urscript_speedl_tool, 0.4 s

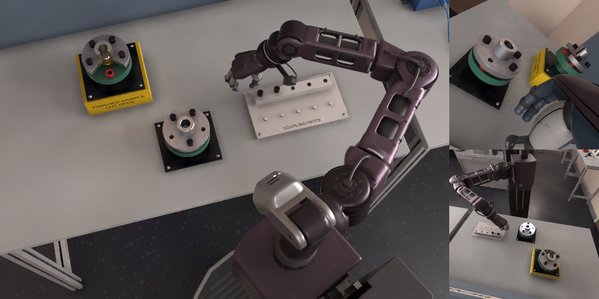R 49 1208 635, -2 100 -1, -100 -2 -6, 25, tips 13 21 105, 20 58 105, 6 58 105, -8 34 55, -18 33 50. Base. Camera 2195, 0 93 36, 100 0 0

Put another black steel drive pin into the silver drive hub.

speedl(in_tool([-0.059, -0.181, 0.060, 0.01, -0.01, 0.38]), a=5)
rq_move(176)
set_thumb([0.000, 0.000, 0.000])
set_index([0.000, 0.000, 0.000])
set_middle([0.000, 0.000, 0.000])
set_ring([0.000, 0.000, 0.000])
set_little([0.000, 0.000, 0.000])
set_base([0.000, 0.000, 0.000])
